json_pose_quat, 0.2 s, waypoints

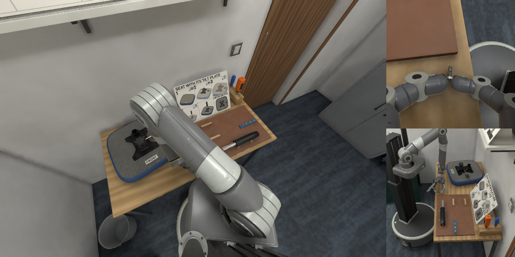R 313 113 11, 15 -56 -81, -94 -34 6, 3, tips 0 -16 158, 30 113 167, 0 11 160, -30 115 165. Base. Head 5 57. Camera 9 163 932, 54 5 -84, 9 -100 0
{"arm": {"position": [0.313, 0.113, 0.011], "rotation": [0.196, 0.784, -0.540, 0.233], "gripper": 0.003, "thumb": [0.000, -0.016, 0.158], "index": [0.030, 0.113, 0.167], "middle": [0.000, 0.011, 0.160], "ring": [-0.030, 0.115, 0.165]}, "base": [0.000, 0.000, 0.000], "head": [0.088, 1.003]}

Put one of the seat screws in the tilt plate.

{"arm": {"position": [0.315, 0.115, 0.019], "gripper": 0.000, "thumb": [0.000, -0.013, 0.156], "index": [0.030, 0.115, 0.165], "middle": [0.000, 0.006, 0.158], "ring": [-0.030, 0.109, 0.169]}}
